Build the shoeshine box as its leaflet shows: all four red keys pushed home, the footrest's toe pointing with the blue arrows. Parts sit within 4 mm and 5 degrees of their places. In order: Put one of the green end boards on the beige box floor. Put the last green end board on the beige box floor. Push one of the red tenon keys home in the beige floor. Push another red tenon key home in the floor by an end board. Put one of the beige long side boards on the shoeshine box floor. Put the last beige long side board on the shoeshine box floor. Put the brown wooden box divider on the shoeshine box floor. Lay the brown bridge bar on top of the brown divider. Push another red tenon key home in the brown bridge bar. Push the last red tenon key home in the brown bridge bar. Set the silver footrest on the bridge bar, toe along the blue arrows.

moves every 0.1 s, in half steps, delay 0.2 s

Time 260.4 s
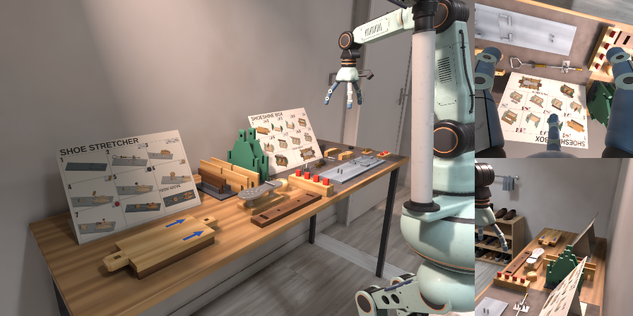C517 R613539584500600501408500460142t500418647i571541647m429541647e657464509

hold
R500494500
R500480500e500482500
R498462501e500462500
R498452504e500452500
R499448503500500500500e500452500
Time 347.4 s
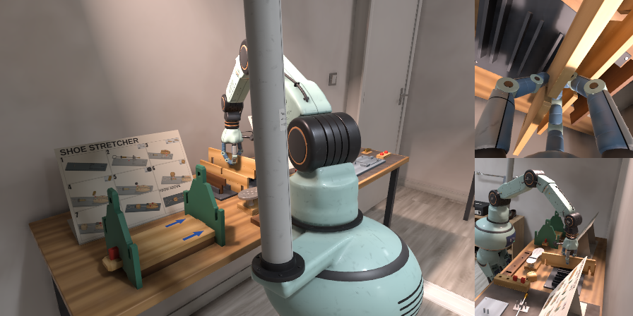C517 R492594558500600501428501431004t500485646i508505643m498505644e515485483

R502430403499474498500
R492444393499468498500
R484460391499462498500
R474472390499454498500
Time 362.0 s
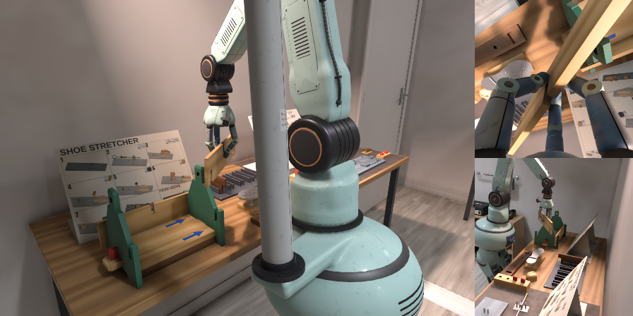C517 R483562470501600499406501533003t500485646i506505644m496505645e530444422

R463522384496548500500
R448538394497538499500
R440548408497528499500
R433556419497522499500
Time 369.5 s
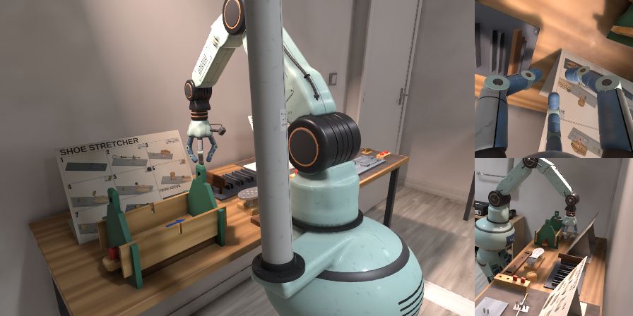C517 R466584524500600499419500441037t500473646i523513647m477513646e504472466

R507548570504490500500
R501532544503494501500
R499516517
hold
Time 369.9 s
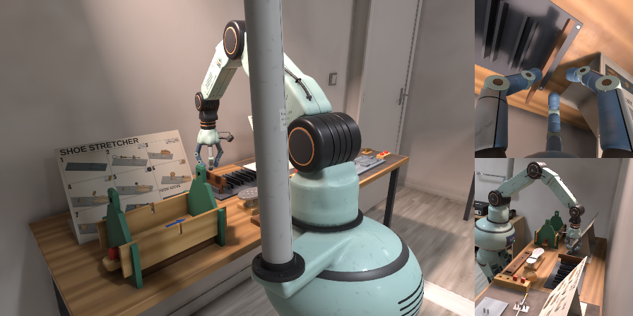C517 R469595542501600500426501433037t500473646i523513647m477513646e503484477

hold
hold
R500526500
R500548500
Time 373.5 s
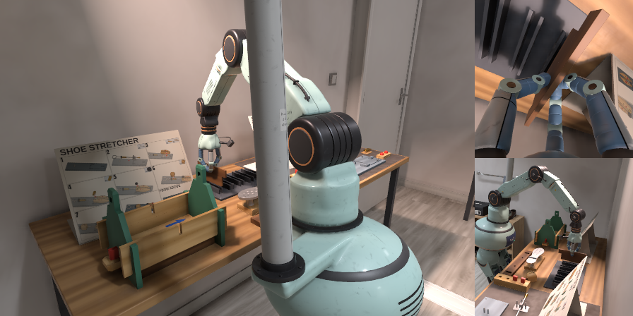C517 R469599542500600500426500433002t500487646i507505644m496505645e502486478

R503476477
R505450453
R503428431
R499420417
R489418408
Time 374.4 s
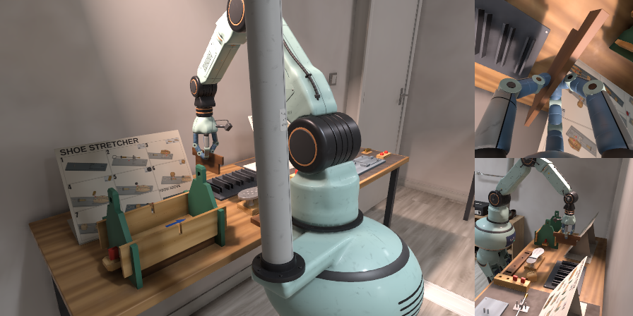C517 R466574516499600501426500433002t500487646i507505644m496505645e508460453

R445444400499500498500
R442456395
R443474394
R452494389496502498500
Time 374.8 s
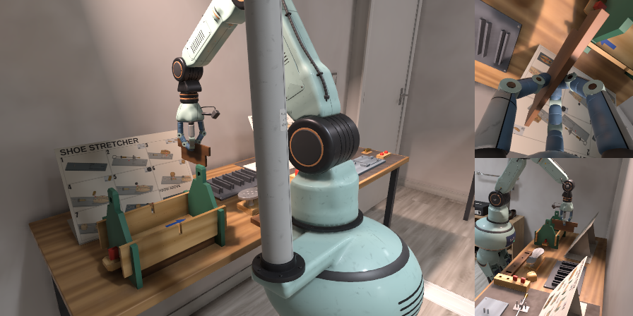C517 R455561494500600502426501433002t500487646i507505644m497505645e510453439

R462516383
R478536385499500498500t500524485
R490550390
R498556392
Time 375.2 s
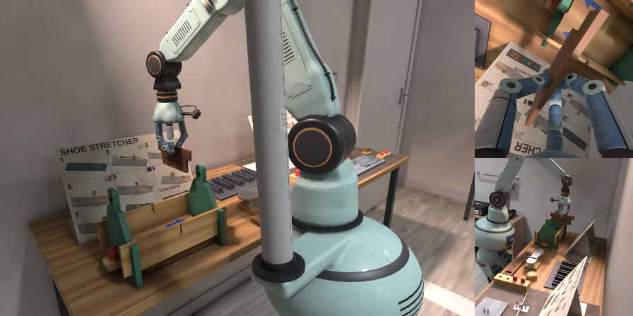C517 R445561469501600501425502433002t500487646i507505644m497505645e508451431

R501558397
R502546417
R502534441
R502518468
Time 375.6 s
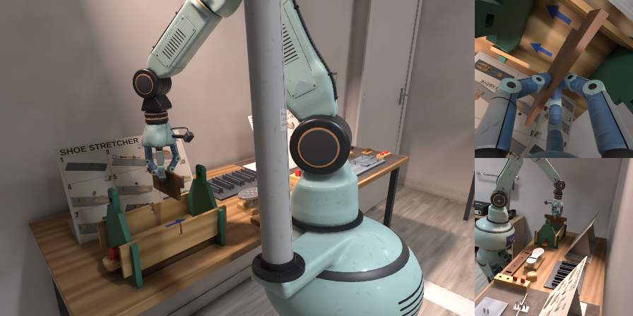C517 R444573446502600501426502433002t500487646i507505644m497505645e505452426

hold
R500500500
hold
R498502501
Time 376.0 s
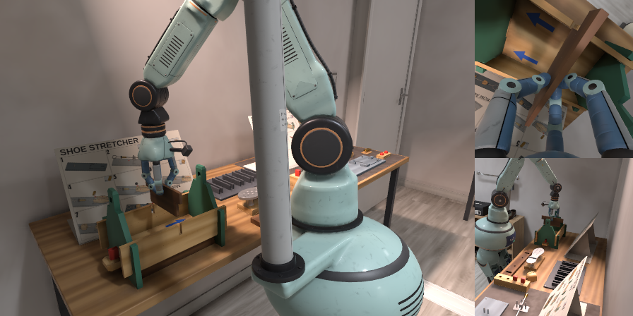C517 R444576440502600501426502433002t500487646i507505644m497505645e504452426

R498510501500502500500
R500520500503504501500
R500524500
R500526500
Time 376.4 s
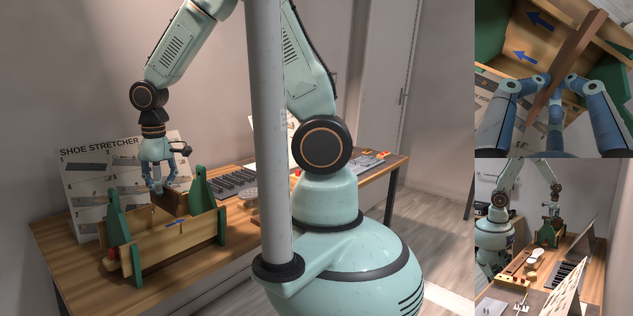C517 R444578440501600501425502434002t500487646i507505644m497505645e503453426

R500532500
R500536500
R500532500
R500528500
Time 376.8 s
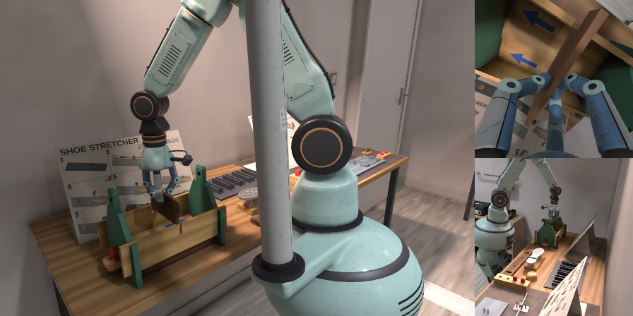C517 R444585440501600502424502435002t500487646i507505644m497505645e498455427

R500532500501500502500
R500538500
R498540501
R500538500
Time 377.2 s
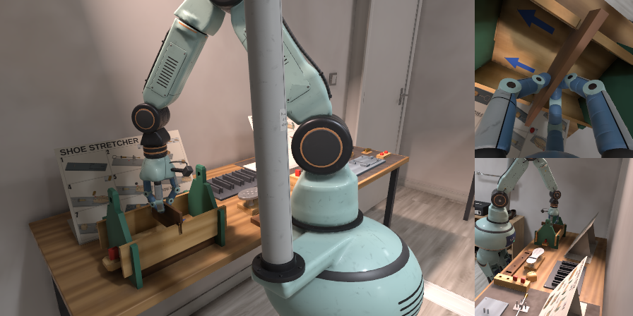C517 R444592440501600502424502434002t500487646i507505644m497505645e493459429

R500524500
hold
hold
hold
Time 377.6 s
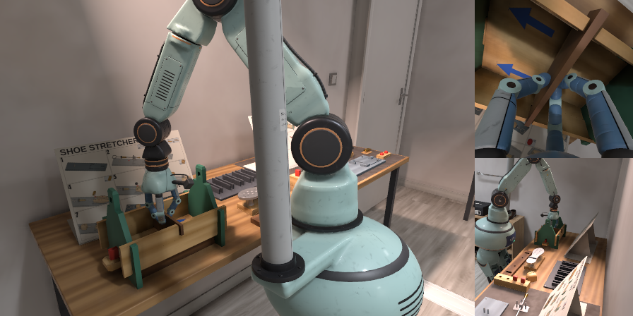C517 R444599440501600502424502435002t500487646i507505644m497505645e489461430

Rt500519489i481488486m520486483
Rt500507497i493496496m508495495
Rt500499500i501500500m499500500
Rt500497500i503501500m497501500
Rt500496500i504502500m496502500
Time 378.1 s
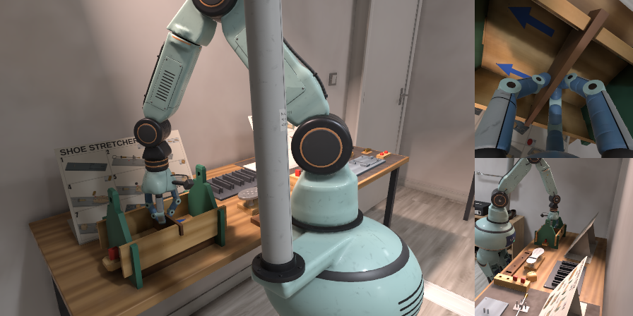C517 R444599440501600502424502435004t500486647i507505644m496505645e489461430

Rt500486499i512506501m484508500
Rt500486500i512506502m481509501
Rt500493500i510505502m486506501
Ri506503501m493502501
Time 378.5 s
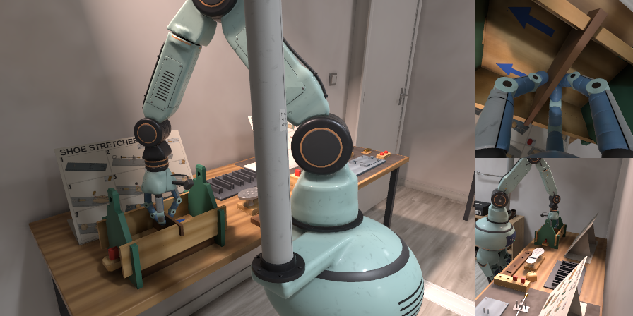C517 R444599440501600502424502435021t500477646i514509645m488510645e489461430

hold
R500496500t500495500i507504500m494503500
R500472500t500482500i517509500m484509500
R500448504500502500500t500476500i521512500m479512500
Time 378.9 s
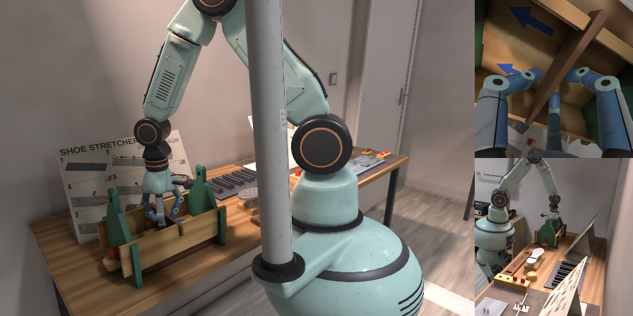C517 R444598440501600502424502435037t500473647i522513646m477514647e489461430

R499440529t500482500
R496448556500506500500i510506500
R498456590500514500500
R506464611500524500500
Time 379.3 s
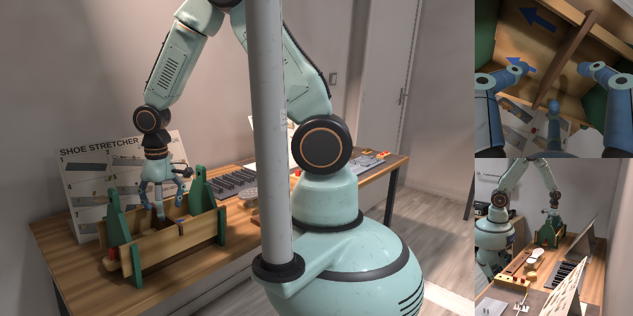C517 R444588445500600502423502436082t500450647i542524646m458525647e497456430

R523474619500538500500
R541488615500548500500
R559504607500556500500
R576516599500562500500
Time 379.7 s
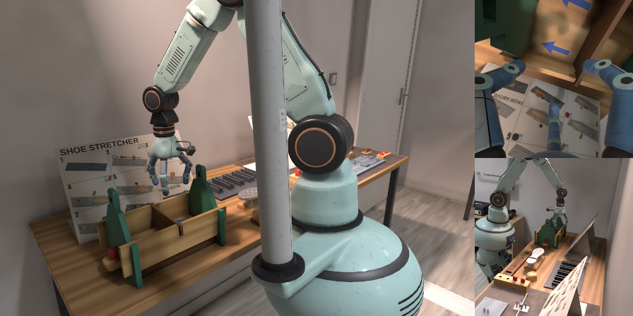C517 R447581469500600501411501455086t500449647i544526647m456526647e502456438

R586526589503556501500
R595534581502548499500
R597540572502534499500
R590542565502520499500
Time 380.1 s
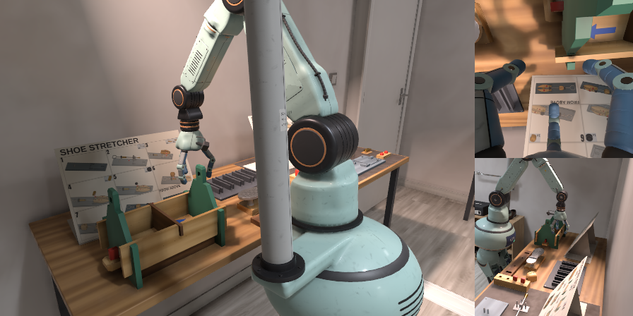C517 R465585490500600501400500496086t500449647i544526647m456526647e507458448

R575536551502512499500
R556528534502506499500
R529516518502502499500
hold
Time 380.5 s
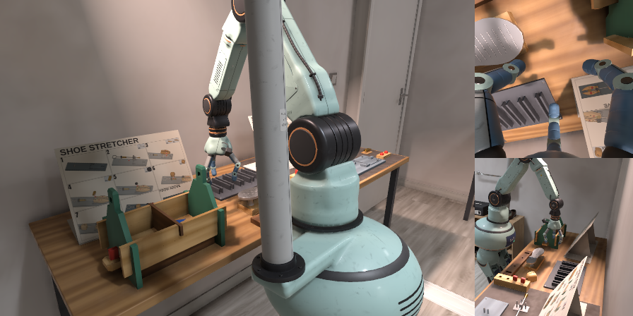C517 R483593503500600500401500511086t500449647i544526647m456526647e511461457

R500500500
hold
B500500499
B496504493
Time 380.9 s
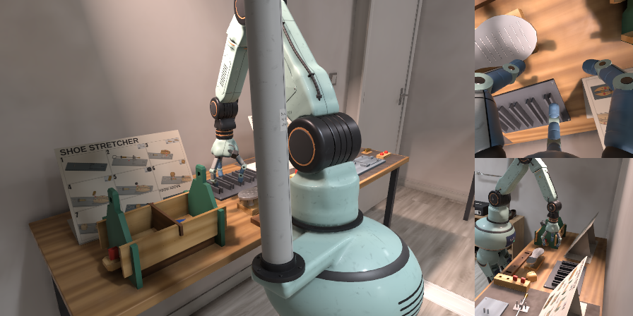C517 R486594504500600501401500512086t500449647i544526647m456526647e511462457

B488511481
B480519467
B474527456
B470531449
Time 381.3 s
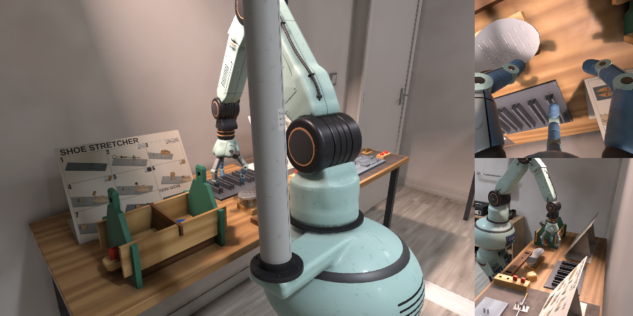C517 R489595503500600501401500516086t500449647i544526647m456526647e514462453

B469533445
B469533444
B471530449
B474526456
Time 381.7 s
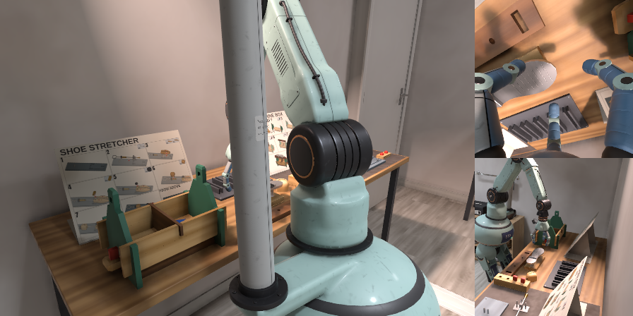C517 R502594490500600501405500531086t500449647i544526647m456526647e518462437

B480520466
B488511480
B496504492
hold
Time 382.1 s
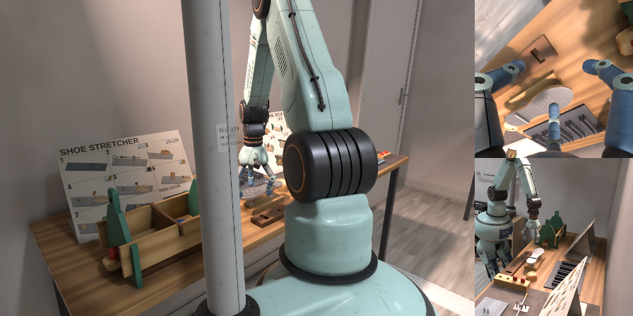C517 R510594478501600501410500543086t500449647i544526647m456526647e520462426

hold
hold
hold
hold
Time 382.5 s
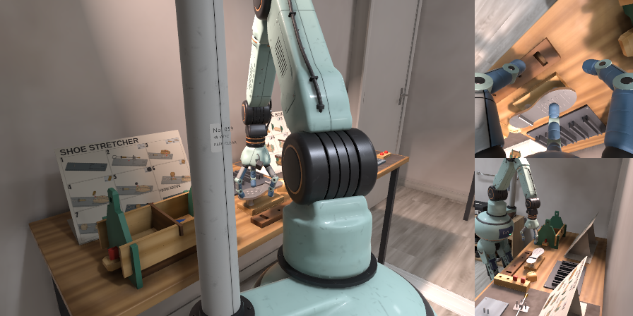C517 R511594479501600501410500543086t500449647i544526647m456526647e520462426

hold
R530506519500508500500
R560514538500516500500
R583522553498528501500
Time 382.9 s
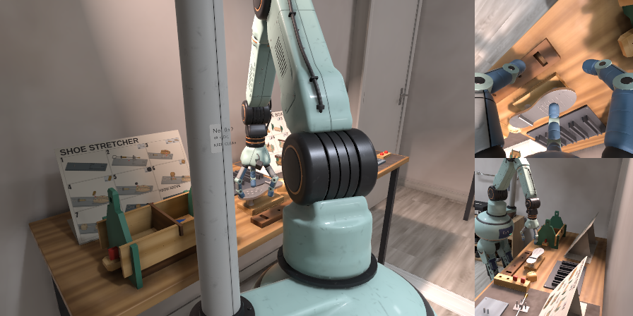C517 R511594479501600501410500544086t500449647i544526647m456526647e521462427

R595528565500540500500
R590540569500542500500
R579552569500538500500
R554554559500524500500
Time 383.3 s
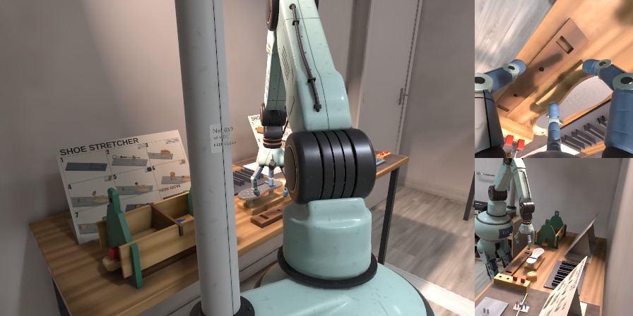C517 R530600491500600500423500564086t500449647i544526647m456526647e530471438

R531548544502512499500
R514530524
hold
hold
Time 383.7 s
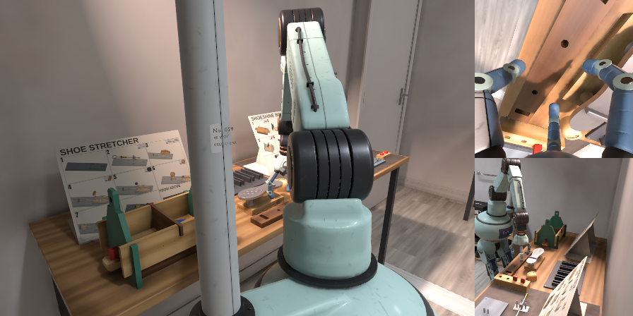C517 R541611502500600499434501575086t500449647i544526647m456526647e535481447

hold
R499520498502500499500
R498540497
R499542498
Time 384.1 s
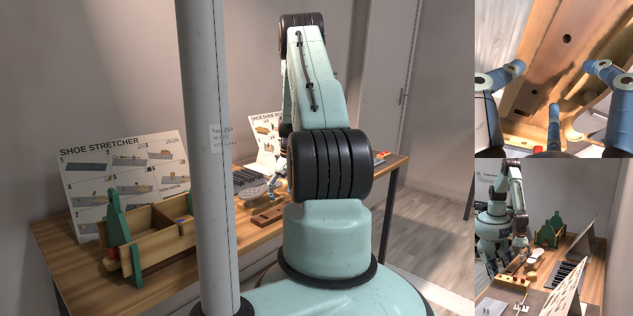C517 R541611503500600500434500575086t500449647i544526647m456526647e535482447

R500532500
R500518500
hold
hold
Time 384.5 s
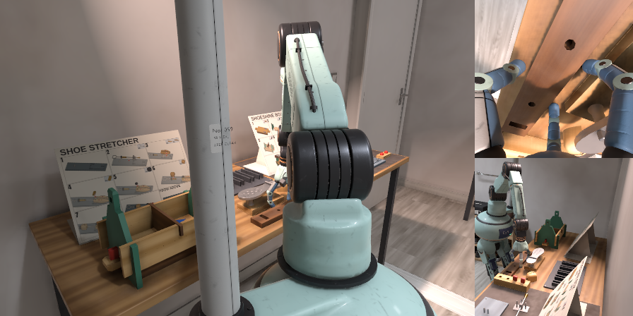C517 R541620502500600500434500575086t500449647i544526647m456526647e535486450

Rt500505500i496497500m504497500
hold
Rt500505500i496497500m504497500
Rt500505500i496498500m504498500
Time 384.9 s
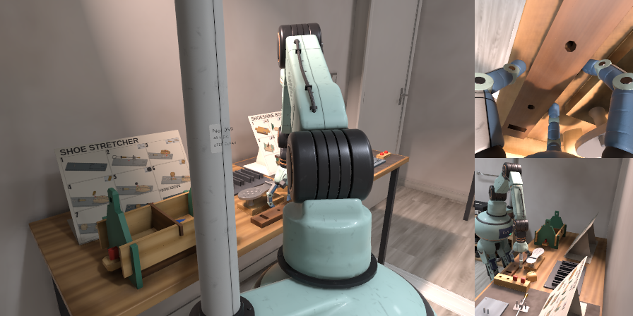C517 R541620502500600500434500575080t500453647i542524647m458524647e535486450

Rt500505500i496498500m504498500
Rt500501500i499500500m504497500
Ri501500500m504497500
Rm504497500
Rm504497500
Rm504497500
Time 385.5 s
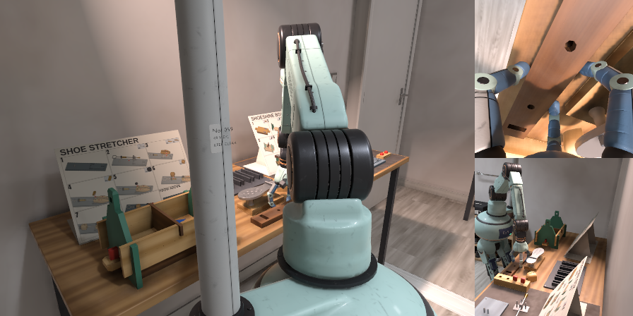C517 R541620502500600501434500575074t500455647i540523647m463523647e535486450

Rm504496500
Rm504496500
Rm504496500
Rt500506499i493496499m506495498
Rt500517496i480488495m518488493
Rt500527492i469482489m529481487
Rt500530491i472482489m528480486
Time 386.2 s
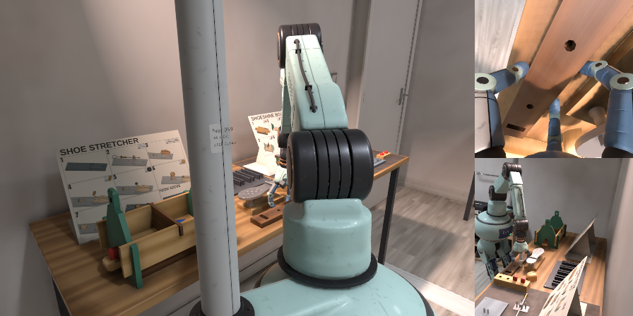C517 R541620502500600500434500575069t500455647i538522646m467521647e535486450

Rt500534489i481481491m521478489
R500496500t500533490i492481495m510478493
R500480500t500532490i498480496m504477495
R500464500i488483492m512481491
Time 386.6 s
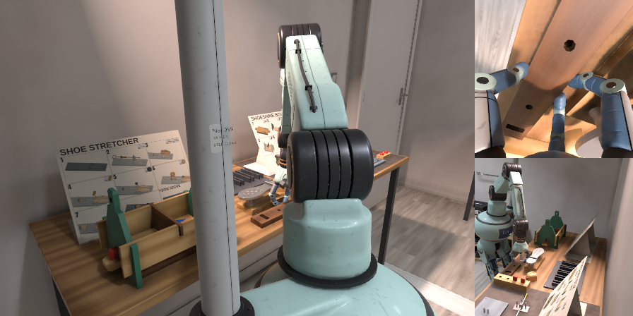C517 R541620502500600500434500575045t500456647i516519642m488519641e535486450

R500460500
R500462500
R500476500
hold
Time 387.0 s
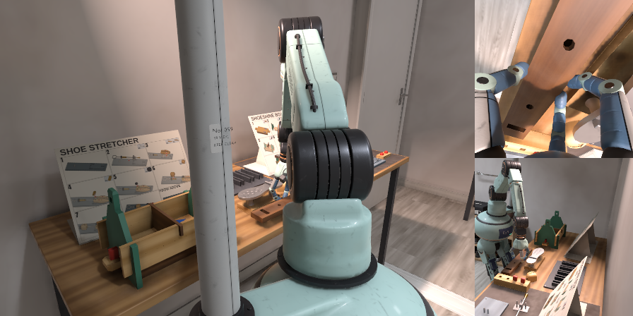C517 R541613502500600501434500575044t500456647i515519642m489519641e534481447

R500500500
hold
R498496497
R485478483i491483493m510480491
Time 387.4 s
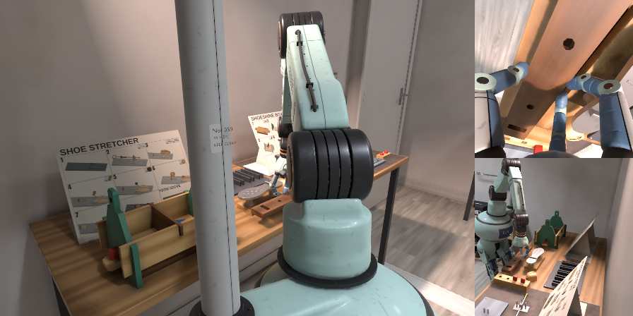C517 R541611502500600501434500575044t500456647i514519642m490519641e534481446

R472458468
R457436451
R448424440
R440418438m509479490
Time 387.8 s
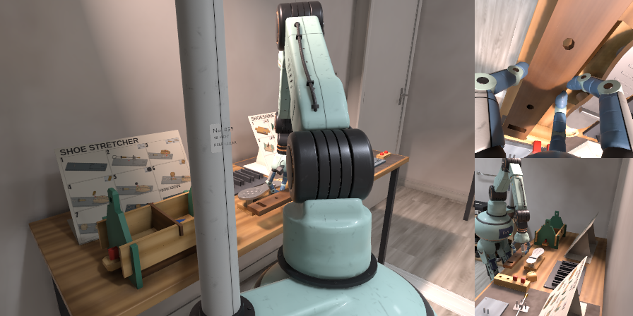C517 R535603496500600501434500575044t500456647i514519642m490519641e531472439

R435418439497500499500
R432420438
R429422440
R424424443
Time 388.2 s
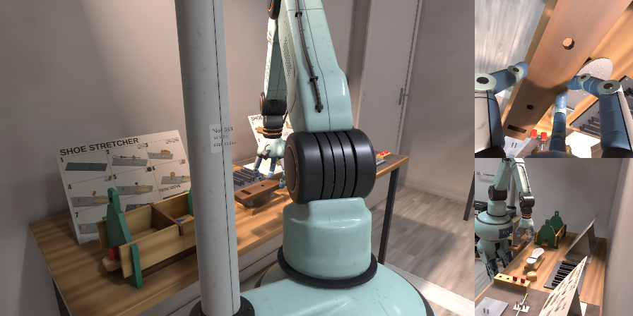C517 R521585483501600501434500575044t500456647i514519642m490519641e525458422

R420428445497500499500
R416432445
R413438447496500500500i491482493m508478491
R407444446496500500500
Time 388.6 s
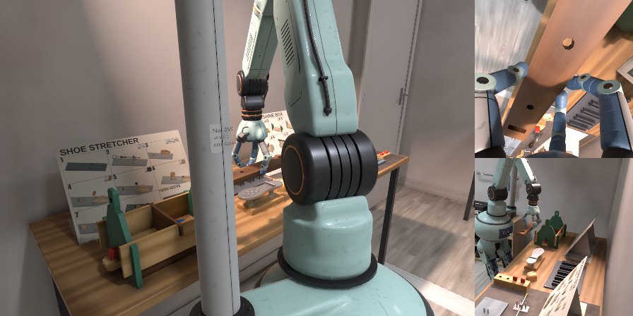C517 R503569471502600501434501575043t500456647i514519642m490519641e521450406

R404452448496500500500
R397460449496500500500
R393468450495500499500
R392478453
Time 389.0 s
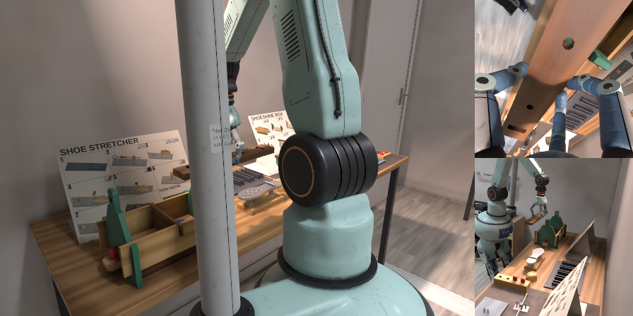C517 R482559459502600499435503576043t500455647i514519642m490519641e519448397

R391488454
R390502456
R393512461497498499500
R413518471i492482493m507477491
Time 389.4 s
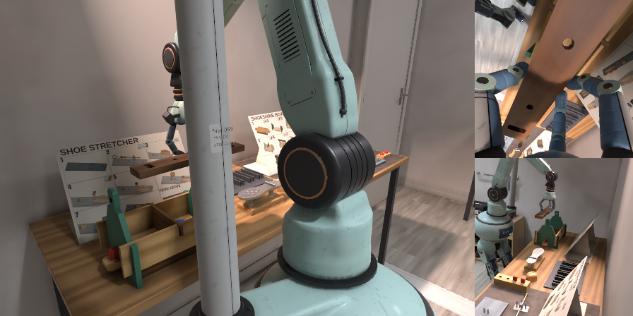C517 R458556449503600497435504576043t500455647i514519642m490519641e511449398

R437520480
R468512489
hold
hold
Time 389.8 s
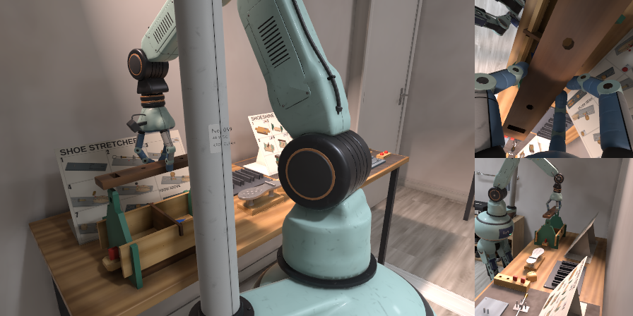C517 R444560444504600496434506575043t500455647i514518642m490519641e502453401

hold
R495510499498502501500
R490522499
R493526500
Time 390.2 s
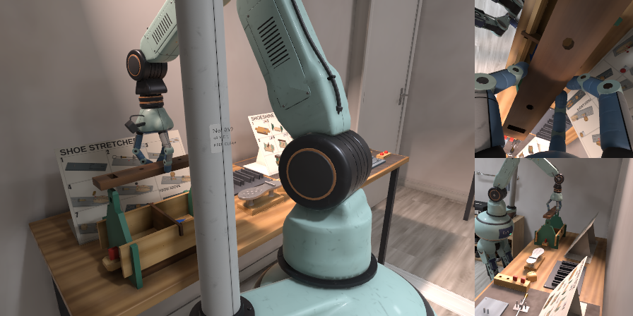C517 R444561444504600496434506575043t500455647i514518642m490519641e502453401

R497524499
R500514500
Ri493481493m507476491
hold
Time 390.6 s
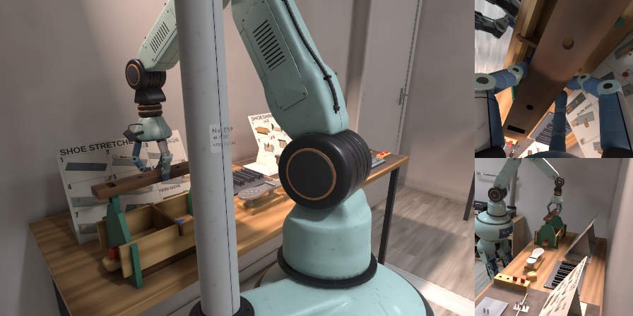C517 R443566444503600496435506575043t500455647i514518642m490519641e500455403

hold
R500520500
R500540500
R500548500
R502542499
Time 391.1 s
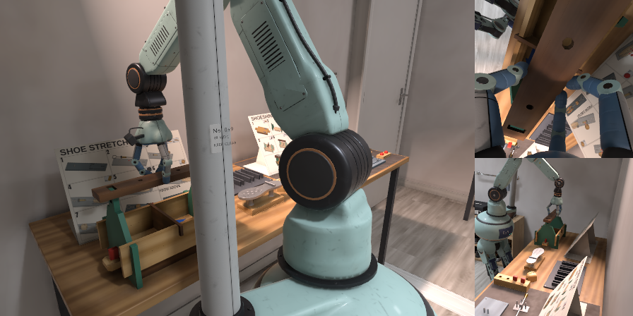C517 R443570444503600495435506575043t500455647i514518642m490519641e498456404

R502526499
Ri494482493m506476491
hold
hold
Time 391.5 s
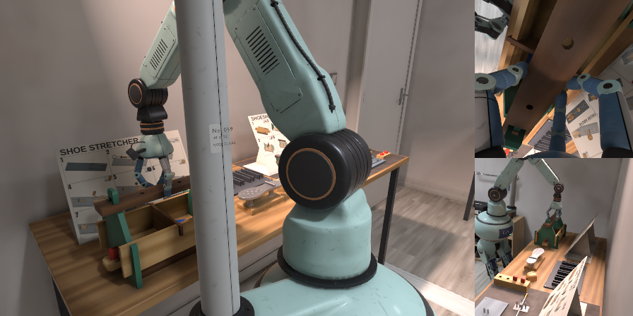C517 R443576444503600495435506575043t500455647i514518642m490519641e495458406

Rt500525494i493489495m507483493
Rt500509499i498495499m502495499
R500500500t500499500i501500500m499500500
Rt500497500i503501501m497501501
Rt500496499i505502500m495502500
Rt500484499i527512503m470513503
Rt500484499i534511503m463516503
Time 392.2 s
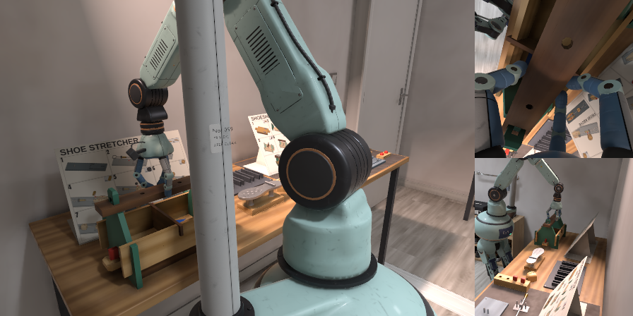C517 R443576444503600496435506575048t500452647i515519642m488520642e495458406

Rt500492500i526506503m470507503
Rt500504500i512501501m486499501
Rt500509501i503498501m497495501
R500496500t500510500i494495501m505494501
